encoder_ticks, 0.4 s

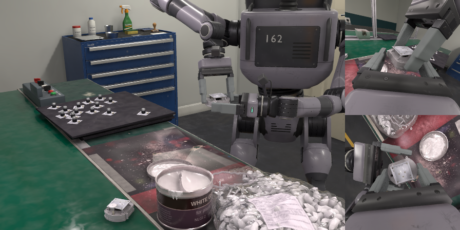R joints -48 140 46 108 -76 51 34, 490 -204 958, 33 13 -94, 39 -92 0, 75. L joints 43 -12 -37 60 -79 50 -77, 492 -205 945, 3 -100 4, -100 -3 1, 85. Torso joints 321. Camera 1697 -38 1311, -92 -24 -32, -24 97 -3
1498,3639,2572,3279,1185,2632,2435,75,2539,1912,1626,2730,1147,2617,1174,85,321

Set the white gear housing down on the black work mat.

1497,3639,2573,3278,1186,2633,2435,69,2534,1922,1626,2743,1148,2620,1179,94,321
